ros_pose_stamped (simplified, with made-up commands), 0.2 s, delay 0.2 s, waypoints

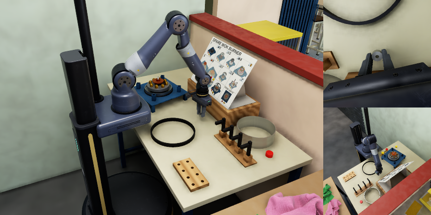R 459 -116 57, -1 -1 -100, -12 99 -1, 26. Base. Camera -369 -1248 965, 39 76 -53, 88 -47 -2
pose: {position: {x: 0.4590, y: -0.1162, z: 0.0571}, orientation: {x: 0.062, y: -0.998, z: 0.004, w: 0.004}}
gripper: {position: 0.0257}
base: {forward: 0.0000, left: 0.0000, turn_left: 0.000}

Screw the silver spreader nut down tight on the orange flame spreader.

pose: {position: {x: 0.4500, y: -0.0720, z: 0.0766}, orientation: {x: 0.213, y: -0.977, z: 0.003, w: 0.003}}
gripper: {position: 0.0001}
base: {forward: 0.0005, left: -0.0002, turn_left: 0.000}
